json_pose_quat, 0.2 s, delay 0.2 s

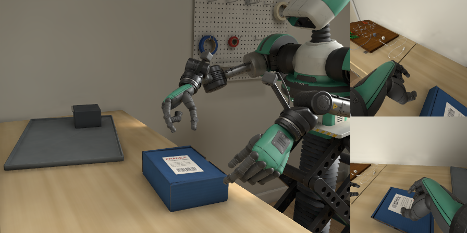R 667 83 164, 7 64 -77, 99 -11 0, 28, tips 15 17 124, 15 77 125, 7 43 75, -10 40 66, -21 39 59. L 690 326 136, 40 -60 -69, -71 -68 18, 28, tips 15 -17 124, 15 -76 125, 7 -44 74, -10 -40 66, -22 -39 60. Base. Camera 1112 844 430, -47 -85 -26, -88 48 1
{"right": {"position": [0.667, 0.083, 0.164], "rotation": [0.228, -0.702, -0.625, -0.255], "gripper": 0.028, "thumb": [0.015, 0.017, 0.124], "index": [0.015, 0.077, 0.125], "middle": [0.007, 0.043, 0.075], "ring": [-0.010, 0.040, 0.066], "little": [-0.021, 0.039, 0.059]}, "left": {"position": [0.690, 0.326, 0.136], "rotation": [0.225, 0.859, -0.329, 0.321], "gripper": 0.028, "thumb": [0.015, -0.017, 0.124], "index": [0.015, -0.076, 0.125], "middle": [0.007, -0.044, 0.074], "ring": [-0.010, -0.040, 0.066], "little": [-0.022, -0.039, 0.060]}, "base": [0.000, 0.000, 0.000]}

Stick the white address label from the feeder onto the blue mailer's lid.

{"right": {"position": [0.648, 0.038, 0.193], "rotation": [0.230, -0.700, -0.627, -0.252], "thumb": [0.015, 0.018, 0.124], "little": [-0.021, 0.039, 0.058]}, "left": {"position": [0.671, 0.369, 0.163], "rotation": [0.226, 0.859, -0.330, 0.320], "index": [0.015, -0.075, 0.125], "middle": [0.006, -0.044, 0.074], "ring": [-0.010, -0.040, 0.065], "little": [-0.021, -0.039, 0.060]}}
